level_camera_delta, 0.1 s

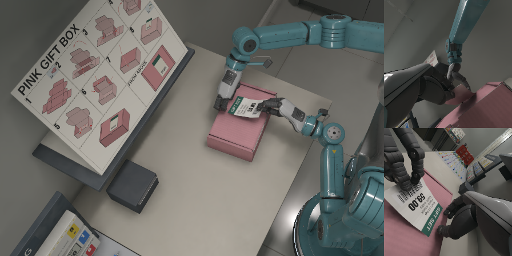R 29 1287 791, -7 100 3, -55 -1 -84, 29, tips 16 25 124, 21 69 125, 4 70 125. L 138 1255 746, -81 47 36, 43 88 -19, 0, tips 15 -41 123, 24 -50 125, 5 -53 125. Base. Camera 1377, -6 88 48, 100 7 0

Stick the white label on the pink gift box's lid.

R501505500500500500501t502500500i500500500m500500500 L496496502t504477490i495513494m500509496
